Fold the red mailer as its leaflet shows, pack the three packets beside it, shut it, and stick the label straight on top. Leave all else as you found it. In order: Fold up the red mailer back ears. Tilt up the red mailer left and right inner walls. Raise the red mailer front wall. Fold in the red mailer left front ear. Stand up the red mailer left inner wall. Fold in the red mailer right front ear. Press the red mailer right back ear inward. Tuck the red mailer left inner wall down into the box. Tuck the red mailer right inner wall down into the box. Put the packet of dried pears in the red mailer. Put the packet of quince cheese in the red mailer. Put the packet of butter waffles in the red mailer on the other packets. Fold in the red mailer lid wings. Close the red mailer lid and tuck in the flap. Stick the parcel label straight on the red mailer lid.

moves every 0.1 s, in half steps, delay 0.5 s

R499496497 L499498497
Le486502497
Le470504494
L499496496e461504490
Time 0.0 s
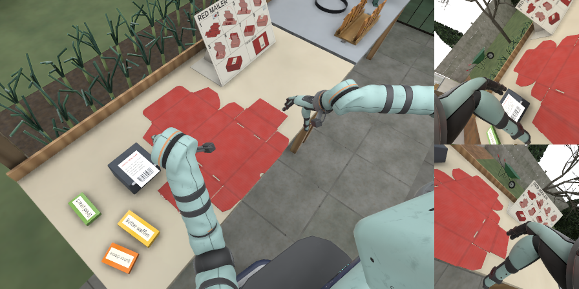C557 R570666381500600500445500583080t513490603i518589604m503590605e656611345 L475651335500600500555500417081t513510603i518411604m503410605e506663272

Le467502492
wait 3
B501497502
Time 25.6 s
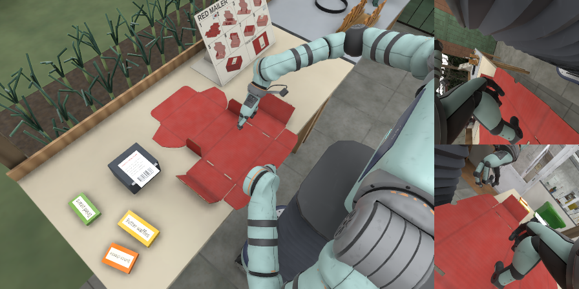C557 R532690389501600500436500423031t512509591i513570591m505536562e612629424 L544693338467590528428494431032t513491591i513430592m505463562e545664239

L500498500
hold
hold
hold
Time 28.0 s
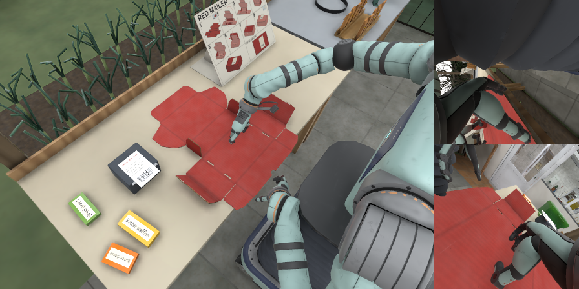C557 R527698383500600500436500423031t512509591i513570591m505536562e608633419 L550702334458584535428493431081t513510603i517411604m504410606e555663232

Rt499489502i503505502m499539519
Ri502502500m500524503
Rt500497500m500511500
hold
Ri501501500m500504500
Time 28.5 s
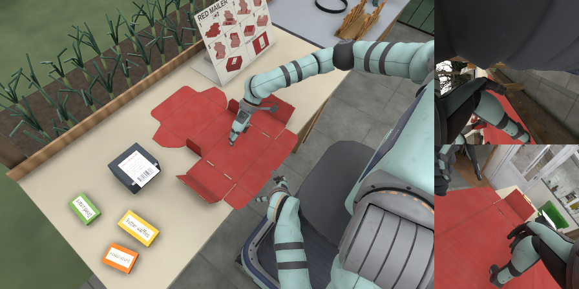C557 R527698383500600500436500423058t514498603i515585604m504552596e608633419 L550702334458584535428493431081t513510603i517411604m504410606e555663232

hold
R501500498t500503501i500496501m500497499 L501506498500500503500t500497501i500504501m500504499
R501510498 L501530498506500509500t500491501i500509501m500509499
R501520498t500503501i500497501 L499548502511500513500t500489501i500512501m500511500
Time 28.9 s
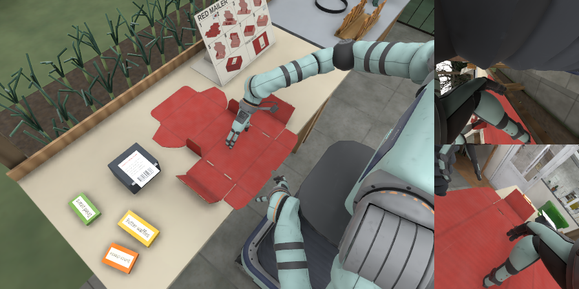C557 R527698383500600500436500423080t513490603i517589604m504587606e608633419 L550702334458584535428493431081t513510603i517411604m504410606e555663232

R503524500m500499500 L495546504511500513500t500488500i500511500m500512500
R502524501 L490534507507500510500t500494501i500503501m500502501
R501524498 L486514512t499500500i501500500m500501500
R503520500 L485492514t500499500i501500500m500501500
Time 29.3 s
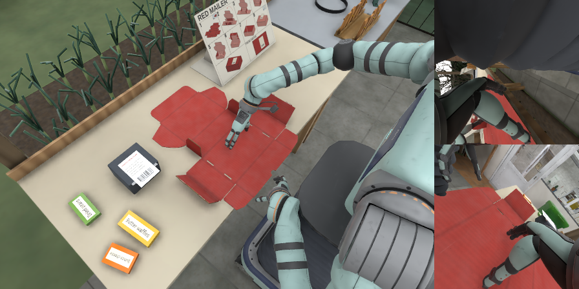C557 R527699383500600500436500423080t513491604i518587605m504587605e608634419 L550704334457583536428492431081t513509604i517413605m504413605e556663231

R504520501 L487474511t500485499i500510500m500506499
Rm500501502 L491464506t502471496i499518499m500511499
R502518501502500497500 L491462506t500501499i500500499m500502500
Rm500502503 L487460511t498511500
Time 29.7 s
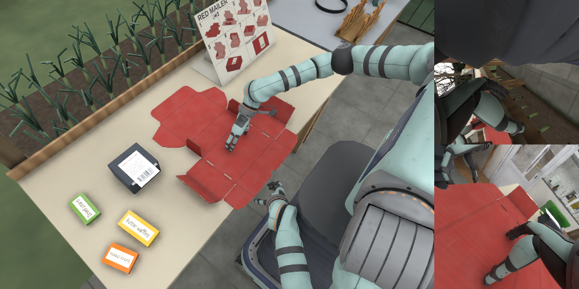C557 R527704383500600500436500423080t513493604i518586605m504585604e607637416 L548713336450577541429491431061t513497605i517424606m504423606e556663232

Rt500502501 L482460514t497519501m499497501
L477460518500500497500t496514499i500497500e482506519
L474458523495500494500t496511499m498497500
L469458527493500490500t496509499m498497500
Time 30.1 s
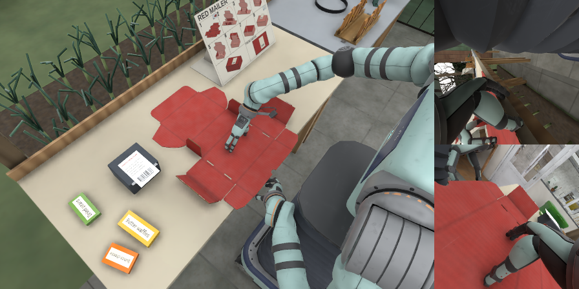C557 R527705383498600499436498423080t512492604i518586605m503585604e608638416 L546707337450576541428491431036t515480604i517436606m504429605e554663233

L462464529489500487500t495507499
L459470532487500483500t496506499
Rm502502503 L457476536484500481500t498493500i500505500m500503499
L454486536484500481500t499482500i500511500m500507499
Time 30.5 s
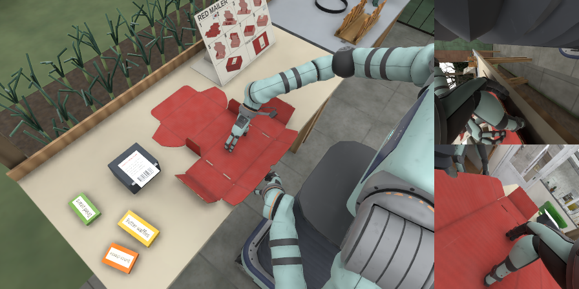C557 R527705383498600499435498424080t512493604i518586605m502585605e608638416 L543699340452577541428491431056t515495605i518426605m504427606e550665237

Rt501501500 L454498536484500481500t500471498i500516499m500510499e446490558
L456508535484500481500i500511499m500508499e455490556
Rm502502501e491498496 L458518531484498481500t499506500i500494500m499501501e461488551
L463526528486498482500t499518501i500486501m499496501e470488545
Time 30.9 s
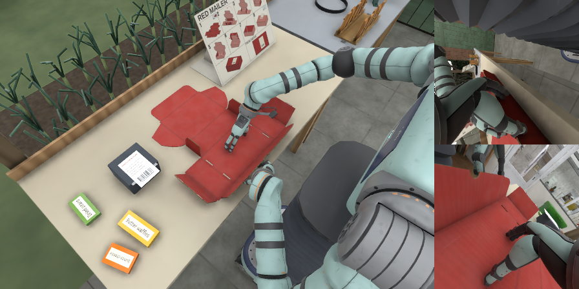C557 R527704383497600499435497424080t512493604i518586605m503585605e608638416 L535692347462587532427493432061t514500604i518428605m503425605e536665248

L473524517489498487500t499519501i500487501m499495501e485494531
L488514506m499494501e495498514
R497498500500500500500 L500496497502500504500t499511500m498493501e502502494
R497498500 L500496497t498511500
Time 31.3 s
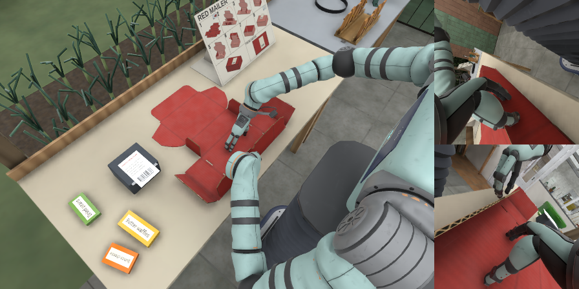C557 R527704383497600498435497424080t513493604i518586605m503586606e608637417 L527694354475594521426496433029t513476604i518440605m504431604e526662260

Rt501501501m501500500 Lm498494501
Rt501502501m499499499 L502500501500500500500t499500500m499495501
Lt500498500
R505504496501500498500m499498499 L499506502498498499500
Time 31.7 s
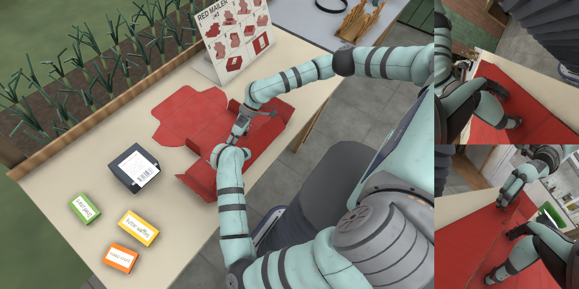C557 R527704383496600498435496424080t512493604i518586605m504587606e608637417 L525696355479596518426497433052t513492605i518427606m504429605e524661263

R508516499502498494500 L494516505495498497500
R508520499503498492500t501505501i500498500m500499500 L490520507494498495500t500499500
R508520499t502510502i500494501m501497501 L492518504
R507520500t502511503i500493502m502495502 Lt500498500
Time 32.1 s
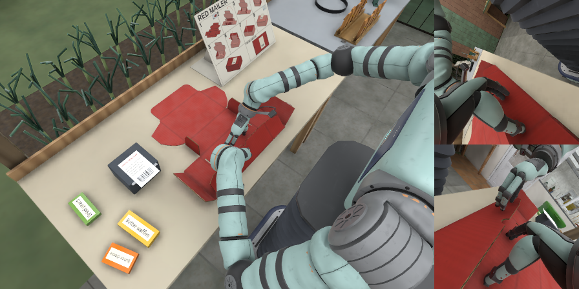C557 R526704384497600499435497424080t512492604i518586605m504587606e608637417 L525696356479596519426497433058t512497605i518427606m503426605e524661263

Rt503508502i500496501 Lm500497502
Rt504506502i500497501m502496502 Lt501497500
Rt504504501i500499500
Rt504503501m502497502
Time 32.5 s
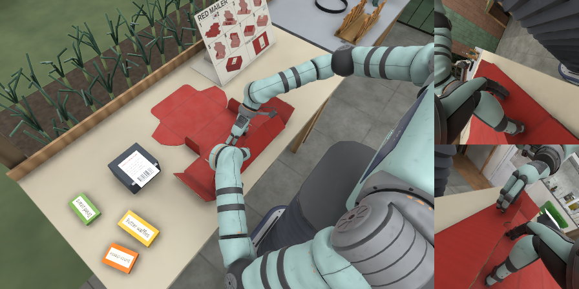C557 R527705383499600500436499424080t510493604i517585605m501588604e607637416 L524697356481597517426498432058t512497604i518427606m503426605e523661265

L500508503497492498500t501502501i500494500m500491502
Rt504503501 L512488501498478496500t501505501i500492500m500489502
Ri501502499 L523474495498466496500t500506500m500487501
Rt503502501 L532474486496462495500m499490500
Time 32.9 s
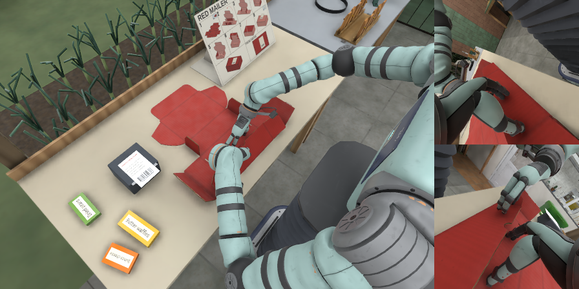C557 R527705383498600499435498424079t509493604i517583606m502587604e607637417 L524697356481597517426498432058t512497604i518427606m503425604e523661264

Rm501498501 L537478475496462495500e546518477
L537484470495464497500e553520474
L532492466494464495500m499500500
Rt503503501i500501500 L527500463495464494500m499503500
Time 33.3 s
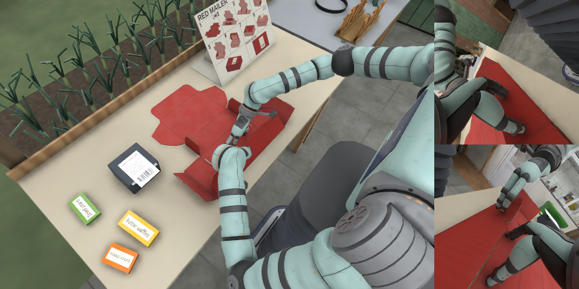C557 R527705383498600499436498424079t510492604i517582606m502587604e608637417 L527694356481597514437499422069t513500605i518420606m504417606e526663262

R507510500t503505502i500499500m501497502 L522504462495464494500m499504499
R507490500 L522504462494464495500m500505499
R516476494504500498500t503503501i500499500 L517502463494464495500t500496500i500504500m500501500
R534474480506500502500i500501500 L507500466495464494500m501505500
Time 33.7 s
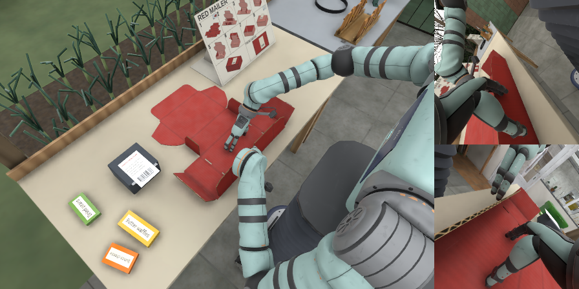C557 R527705383498600499436498424080t510492604i518583606m502587604e607637417 L535691349482598506461498408074t513502604i518419606m503412606e536666257

R551482467508502506500t500496499i500503499m500501500 L501498468497464493500t500497500
R558492463509502509500 L495498472496464495500
R539498476505502506500t500497499 L494498484498476496500t500497500m499500500
R513500492 Lt500491500i500504500m500501500e515502503
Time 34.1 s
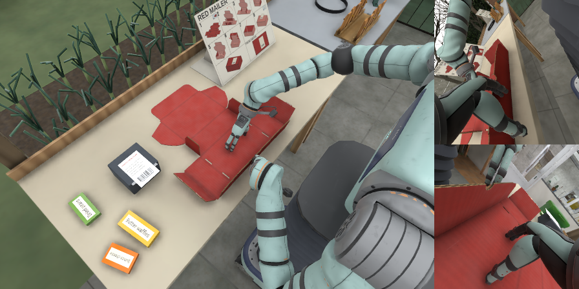C557 R529702382499600501436500424074t512497605i518582606m503584605e609635419 L539692339487599496492495400068t513500605i518421606m503417605e549669250

Lt500501500i500500499m500502500
Lt500503500i500499500
Li500498500m500502500
hold
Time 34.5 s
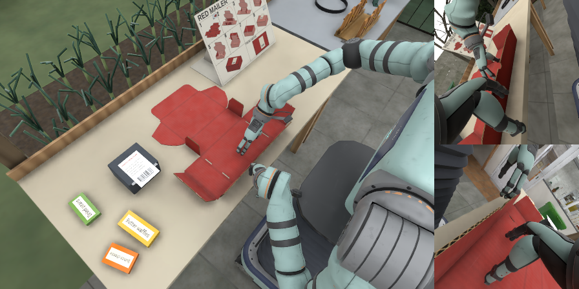C557 R539701377494600506434501425077t512494604i517582606m503585605e617635423 L539692334492599493513493401063t513498605i518423606m504421605e557669247

R504498498 L502496497500498500500
R506504495500500503500 L497496490498490499500
R510508493 L492496487500482497500
R513510492500500503500 L492496484500478497500
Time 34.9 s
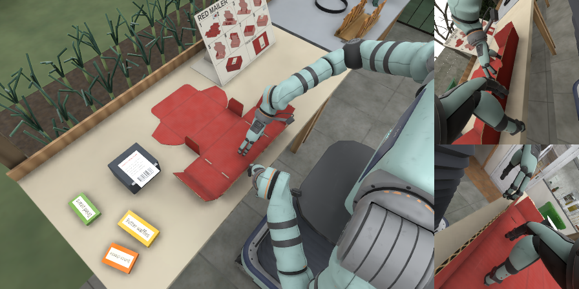C557 R538701377495600506434501425078t512493604i517582606m503585605e617635423 L538692335493599492513493401062t513497605i518423605m504423605e559670248

R513512492502500504500 L491496481498478496500m500499500
R509518494 L490496480496472495500
R502522497 L487496476496466495500
R503518500i500504499 L487496473496464495500e513498495
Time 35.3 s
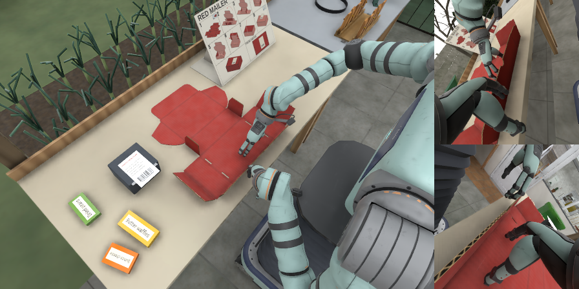C557 R539702376493600506434500425078t512493604i517582606m503585605e618636422 L537692333494599492520493402062t513498605i518423605m504424605e561670247

Ri501505498 L486498475497464493500e507498493
Ri501505498m501501500 L483498476497464493500e511500498
Rt502500500i502505498 L483496476496464495500e507500497
Ri502506498m502501501 L485496477496464495500e504500498
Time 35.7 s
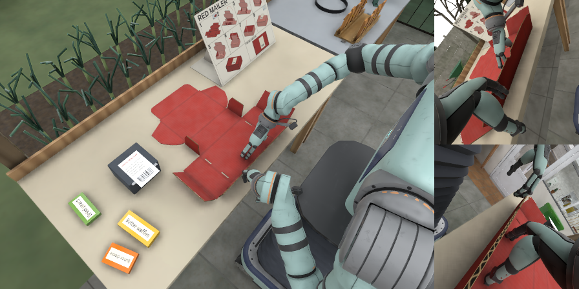C557 R541704375491599506434499425078t512493604i517582606m503585605e620638421 L535691329500599489540490409063t513498605i518423605m504423605e567670248

Ri502507497 L486498478496466495500e498500496
Ri502507497 L492498487498480496500e495500497
Ri502507496 Le498500499
Rt502501500i502508496
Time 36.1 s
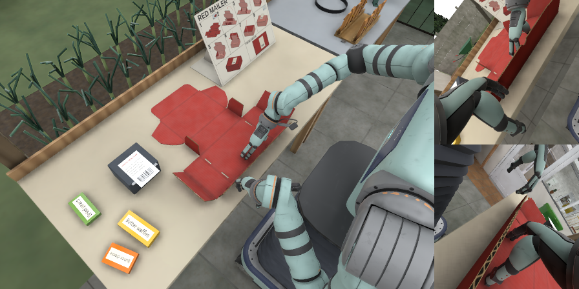C557 R541705375491599506434499425078t512493604i517582606m503585605e620638421 L532691323508599488563486424063t513498605i518423605m504423605e569669246

hold
Ri501503499m502501501
Ri499497502
Rt503503501i499496503 L497498500
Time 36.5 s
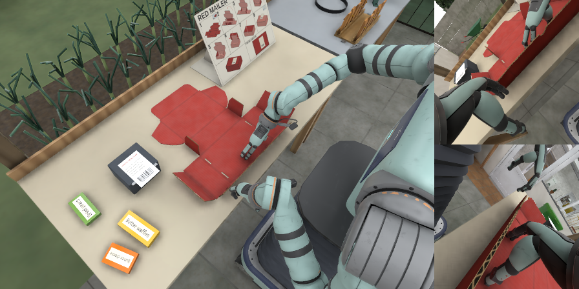C557 R541705375490599506434499425079t512493604i518584606m503586605e620638421 L531691320513598489574483435063t513498605i518423605m504423605e568669246

Ri499496502
Rt503505501m502502502
Ri499497501 L499498502
hold
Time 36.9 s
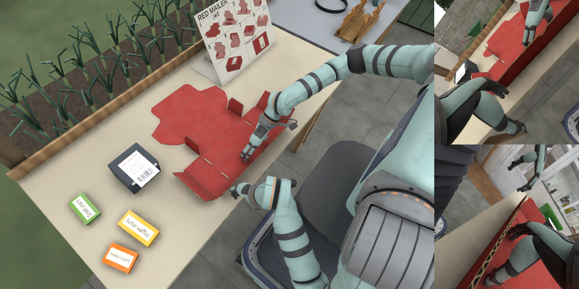C557 R541705375490599507434498425080t512492603i519590603m503585605e620638421 L531691320513598489574483435063t513498605i518423605m504423605e568669246

Lt500501500i500499500m500499500
L488498506t500502500i500498500m500498500
L472498519500502500500
Ri500498500 L462498529m500499500
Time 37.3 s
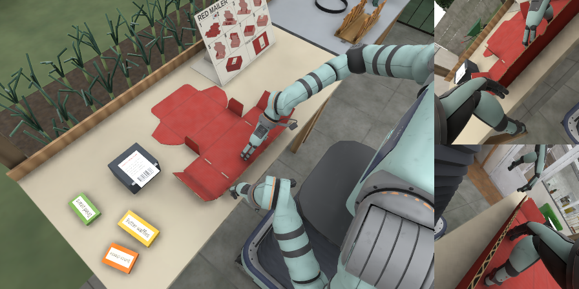C557 R541705375490599506434498425080t513493603i518587605m503585605e620638421 L531691320513598489574483435063t513498605i518423605m504423605e568669246

L461498531e459508530
L466498527503500502500e455502515
L470500521504500505500
L477500518505500506500
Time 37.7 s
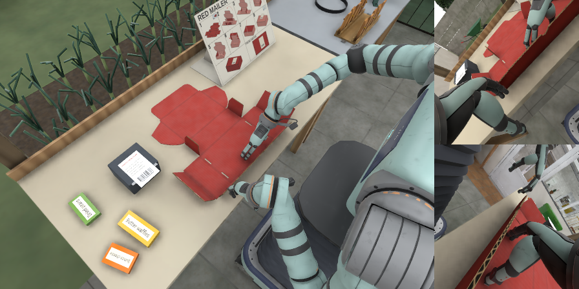C557 R541704375490599506434498425080t512493604i518586605m503586605e620638421 L528691322513598488574483435066t513500605i518422606m504421605e566670249

L480500518505500506500
L483500520507500507500
L488502523508500506500
L491502526506500505500
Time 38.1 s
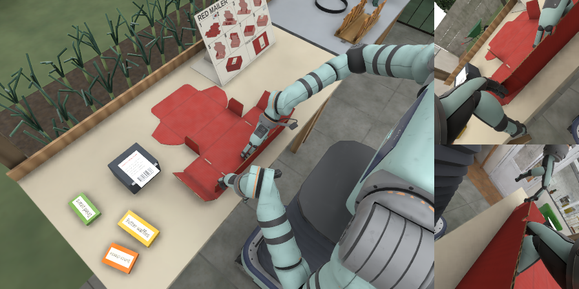C557 R541704375490599506434498425079t513493604i518585605m504586605e620638421 L520691328511599490574485434066t513500605i518421605m504422605e558671254

Ri500500501 L493500527505500506500
L500500527505502506500i500498499
L503500527505502506500
L506500526505500506500
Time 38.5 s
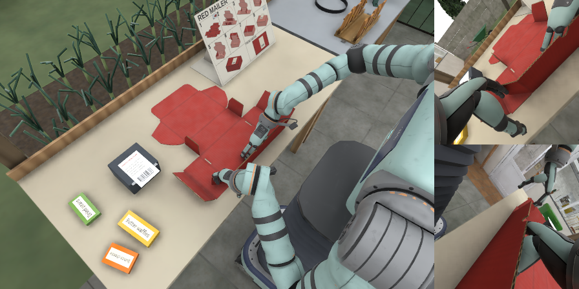C557 R541704375490599506434498425079t513493604i518585605m504586605e620638421 L517691333506600494574492434066t513500605i518422606m504421605e555671254

L511500525i501498500
Rm501502501 L514500525502500501500i501498500e492500514
L515500523i501500500e489500512
Ri500501500 L518498520t500497500i500503500m500501500e500502514
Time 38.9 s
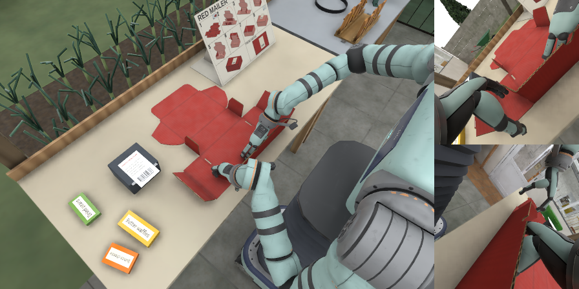C557 R541704375490599506434498425080t513493604i518585606m504586605e620638421 L516692339501600498574498433066t513500605i517422605m504421605e553671257

L520498520t500491501i500508501m500503500e500502514
L520498520t501485501i500511501m500505500e492500511
L517498517t501480499i500514500m500508500e487500511
Ri501500500 L515498513t501487499i500508500m500505500e489500509
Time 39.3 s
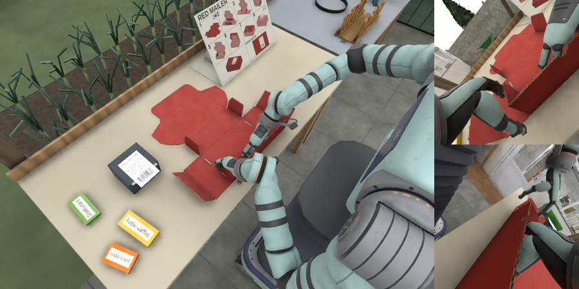C557 R541704375490599506434498425080t513493604i518585606m504586605e620638421 L519692345499600500574500433067t513500605i518421605m504421605e552671260

L513500512t500490498i500506499m500504499e490500507
L512498511t500495499e493500507
Rm501501500 L510498510t501502500i500499500m500499500
Ri500501499 L510498507t501505501i500496501
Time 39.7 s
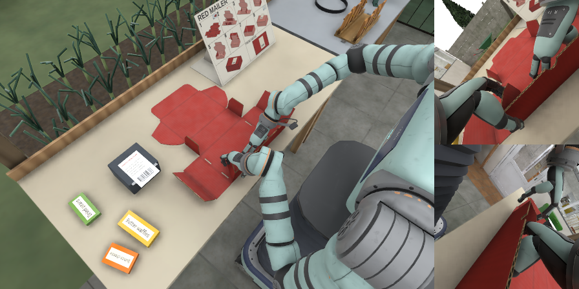C557 R541704375490599506434498425080t513493604i518585605m503586605e620638421 L524692349499600500574500433040t513483605i517434606m504428605e551671263

L511498505t501503500i500498500e495498504
Ri500502499m501501501 L509498504t501500500e492498501
L508498503t501487497i500513498m500512499
L505498503t501486497
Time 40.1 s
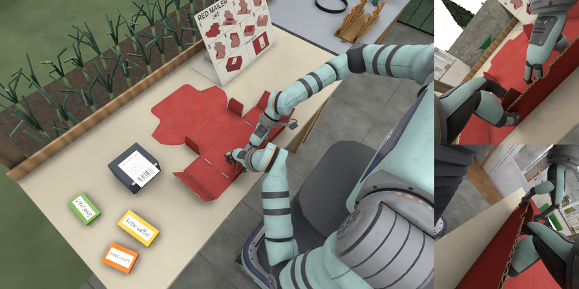C557 R541704375490599506434498425079t513493604i518585606m503586605e620638421 L527692352499600500574500433036t513481604i517436605m504429605e550671265

Ri501503498 L501498506t501486497i500511498m500510499
Ri501503498 Li500507499m500507499
Ri501503498 L503498500t502491498i500505499
Ri500503497 L504498498t502491498i500505499m500504500
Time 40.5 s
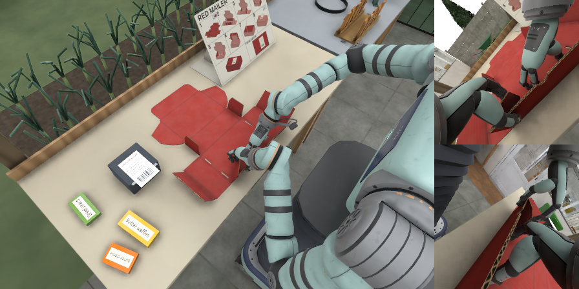C557 R541705375490599507434499425079t513493604i518584606m503586605e620638421 L529692353500600500574500433030t513479604i517440605m504434605e550671266

Ri500505497m501501502 Lt502495498i500503499m500501500
Ri500505497 Lt502499499i500501499
Ri500503499 Lt502498499i500502499
Ri500498502 Lt502499500i500501500
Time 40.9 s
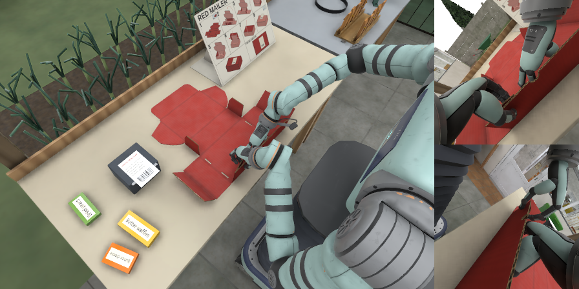C557 R541705375490599507434499425080t513493604i518585606m503586605e620638421 L530692353500600500574500433013t512471602i517447604m504443604e550671267

Lt501500501m500502501
Rt503504500
Ri500497501 L497498500t500499500m500501500
L494498501t500499499i500500499m500499499
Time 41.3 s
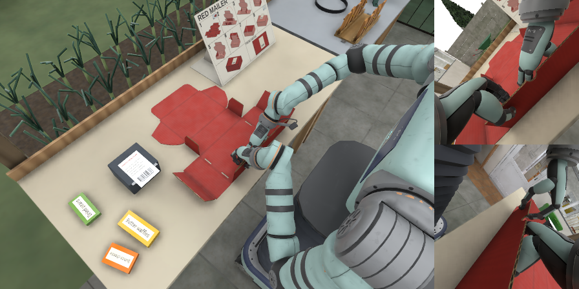C557 R541704375490599506434498425080t513493604i518589603m503586605e620638421 L530692353500600500574500433011t513470602i517448603m504444604e550671266

L493498500t500500499i500499500m500497499
Rt503504501 Lt500500499i500498500m500496500
Lt500501499i500498500m500496500
Li500498500m500499500
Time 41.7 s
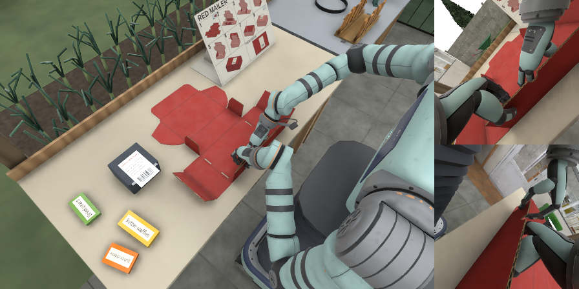C557 R541704375490599507434498425080t513494603i518587605m503586605e620638421 L530692353500600500574500433012t513472603i517448604m504445604e550671267

Rm501501501 L497486500e490498503
Ri500499500 L496468499e480496508
L494456498e485498514
L493452500e490498517
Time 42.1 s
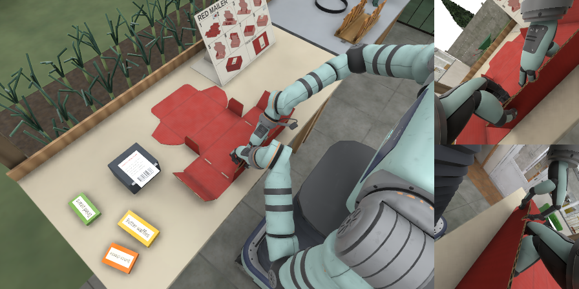C557 R541704375490599506434498425080t513493603i518586605m503586605e620638421 L529692353500600500574500433017t513474602i517446604m504442604e550671267

L485466494500510500500t499505501i500496501m500497501e472494502
L471486486500524500500t500508502i500494501m500496501e445486473
Rt502504500 L461496482500532500500t500509502i501494501m500496501e433478457
L456498479501534498500i501496501
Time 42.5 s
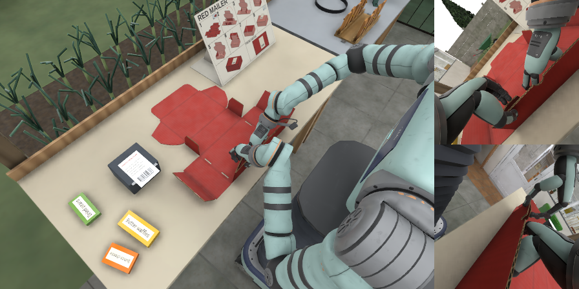C557 R541704375490599506434498425080t513493603i518586605m503585605e620638421 L528687353500600500574500433020t513475602i517444604m504442604e547671268

Rm501501500 L458498477501536498500
L459498478500536500500t500502500i500498500m500499500
L458498480500536500500i500499500
L458498480500536500500
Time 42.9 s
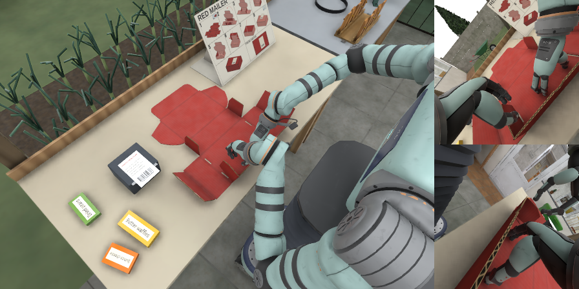C557 R541704375490599507434499425079t513494603i518586605m503586605e620638421 L523682351499600500563500423030t513481604i517439605m504438605e537668264

L459498478500534500500
Ri500499501 L461498479498534499500
Rm501500502 L458500480498536499500
L458500480500536500500
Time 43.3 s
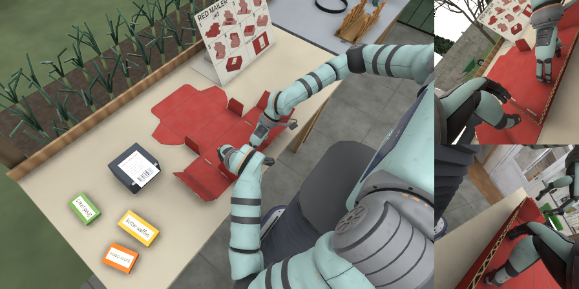C557 R541705375491599507434499425080t513493603i518586605m503586605e620638421 L514682346499600500539500408035t513484604i518437605m504437605e523659254

Rt501504501 L461498479500534500500
L461498479500534500500
L458498480500536500500
L458498480500536500500
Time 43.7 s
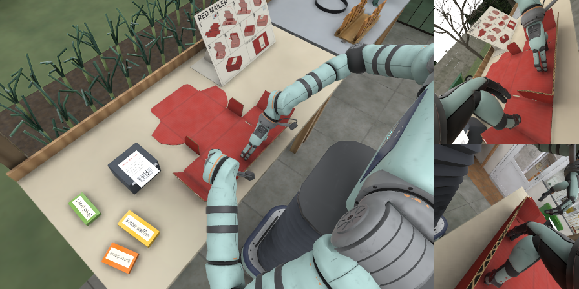C557 R541705375491599507434499425080t513493603i518586605m503586605e620638421 L505682342500600500513500401036t513485604i518436605m504437605e514650247

L461500479500536500500
L462502480501536498500
L469514485505532496500
L480532490511528495500
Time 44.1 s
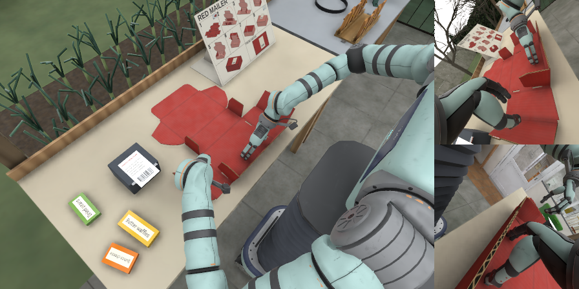C557 R541704375490599506434498425080t513493603i518585606m503585605e620638421 L496682337500600500486500401036t513485604i518436605m504437605e508642244

L491546496517524493500
L499554502520518490500
Rt501504500m501501501 L503542502515512493500
L503516502
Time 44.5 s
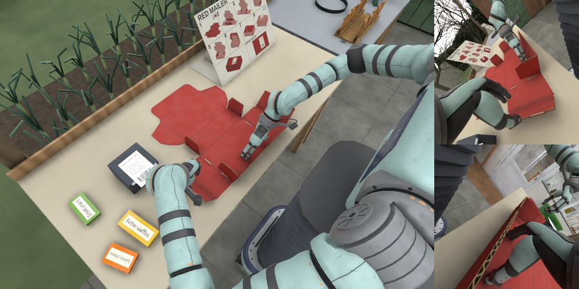C557 R541704375490599506434498425079t513493603i518585606m503585605e620638421 L488684333501600502460503408036t513485604i518436605m504437605e505639246

Ri500500499 L502502501
Rm501501501 L500498500500500500500
hold
hold
